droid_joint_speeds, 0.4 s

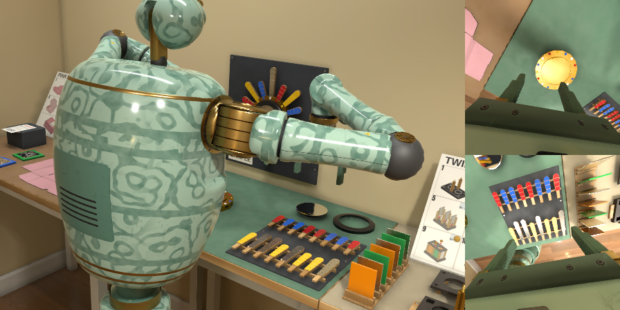R joints 84 66 -63 132 141 -130 -68, 369 -276 232, 1 0 -100, 0 -100 0, 110. L joints 123 40 -126 114 121 -77 113, 450 199 158, 1 1 -100, 44 -90 0, 68. Torso joints 302. Base. Camera -728 -812 667, 76 56 -31, 60 -80 5

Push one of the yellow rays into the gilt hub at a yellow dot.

[-0.13, -0.14, -0.10, 0.06, -0.14, 0.09, 0.13, 0.36, -0.20, -0.15, 0.00, -0.09, -0.19, 0.14, 0.04, 0.38, 0.000, 0.000, 0.000, 0.000]
